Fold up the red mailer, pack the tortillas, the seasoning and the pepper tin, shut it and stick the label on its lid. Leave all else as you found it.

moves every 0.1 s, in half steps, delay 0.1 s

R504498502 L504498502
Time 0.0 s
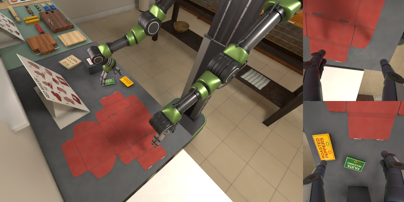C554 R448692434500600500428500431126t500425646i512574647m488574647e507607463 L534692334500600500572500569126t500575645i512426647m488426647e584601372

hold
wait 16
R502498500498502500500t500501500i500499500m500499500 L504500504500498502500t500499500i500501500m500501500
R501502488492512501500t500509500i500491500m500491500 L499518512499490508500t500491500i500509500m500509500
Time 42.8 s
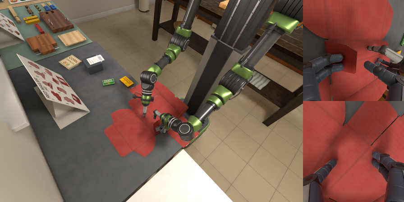C554 R507712389500600501509500600085t500450645i512552646m488552646e558639475 L525703359462586535448449569044t500531630i512469631m488471630e613632382

L522424484469496489500
L543432506483492494500
L575450520502486498500
L601472526516480498500
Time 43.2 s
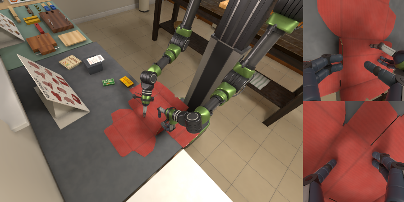C554 R507712389500600500509500600085t500450645i512552646m488552646e558639475 L533691356467592521442463573045t500531630i512469631m488470631e622637390

L611484527520476496500
L613496524519472494500
L613504522517468492500
L609512519517466490500
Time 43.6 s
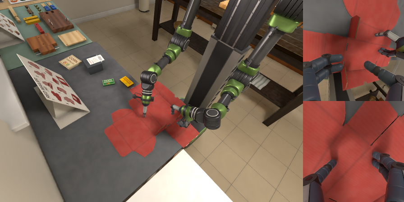C554 R507712389500600501509500600085t500450645i512552646m488552646e558639475 L552688361465590525431457558045t500531630i512469631m488470631e636642402

L604518517517466490500
L598524514517466490500
L592530511515466490500
L583542505515464488500
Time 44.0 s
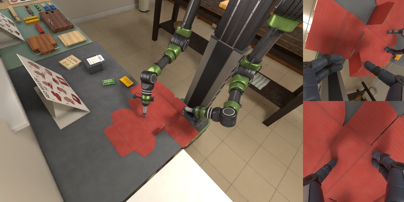C554 R507712389500600501509500600085t500450645i512552646m488552646e558639475 L571692364464589527418456537045t500531630i512469631m488470631e647643415

L573556502513464489500
L562576500509464489500
L552588501505466489500
L534566500503478492500
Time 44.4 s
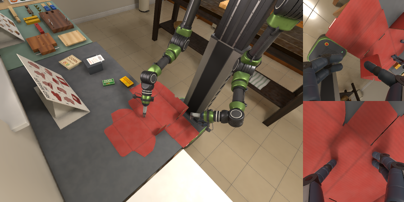C554 R507712389500600501509500600086t500450645i512552646m488552646e558639475 L584703364463589526410459514045t500531630i512469631m488470631e650642425

hold
L502508500
hold
hold
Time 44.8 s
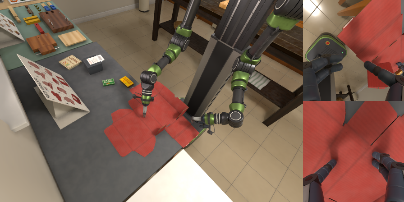C554 R507712389500600501509500600086t500450645i512552646m488552646e558639475 L588709364464590525408461507045t500531630i512469631m488470631e650641427

hold
hold
L500526498
L498550496
L489556489
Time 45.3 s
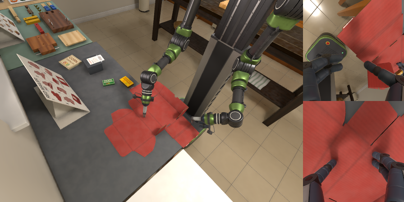C554 R507712389500600500509500600086t500450645i512552646m488552646e558639475 L588710364464590524408461507045t500531630i512469631m488470631e650641427

L478540478
L467520469
L462502464
L469474475498500500500
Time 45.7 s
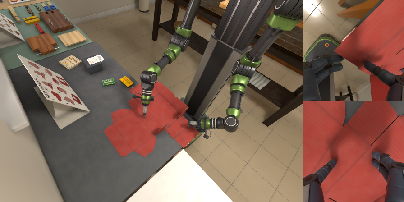C554 R507712389500600501509500600086t500450645i512552646m488552646e558639475 L584718360464590525408461507045t500531630i512469631m488470631e648642420

L481448490498500502500
L488430505497506506500
L490426515495512511500
L488428523492520515500m500502499
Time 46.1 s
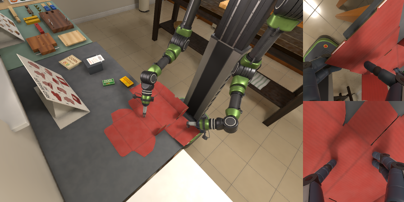C554 R507712389500600500509500600086t500450645i512552646m488552646e558639475 L580711357463590524409460509046t500531630i512469631m488468631e648643419

L487430530490526519500
L485436532488530521500
L486442536488534521500m500503499
L486452536488534521500i500501500
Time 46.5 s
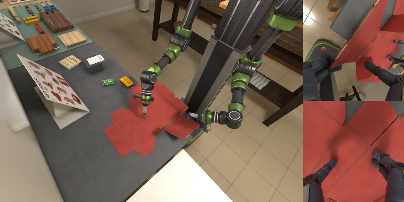C554 R507712389500600501509500600086t500450645i512552646m488552646e558639475 L578698362457587524416452524046t500531630i512469631m488468631e649642422

L488458535486536522500m500503499
L488464535484536520500m500501500
L486468536484536518500m500499500
L484472538484536516500i500502499
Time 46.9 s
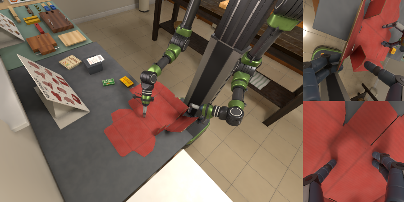C554 R507712389500600501509500600086t500450645i512552646m488552646e558639475 L575690368451583526430445546044t500531630i512468631m488471630e650642423

L482474540482536516500
L477474545480532518500i500503499
L471474551478528518500
L464478556482520516500
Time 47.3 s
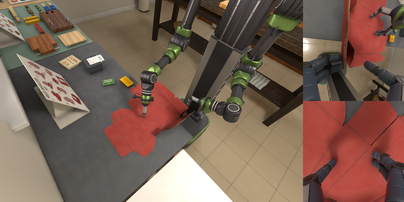C554 R507712389500600501509500600086t500450645i512552646m488552646e558639475 L572685375449582527448446566045t500531630i512469631m488470630e652642424

L458486561489512511500
L454498559
L455508555498502502500
L468510538
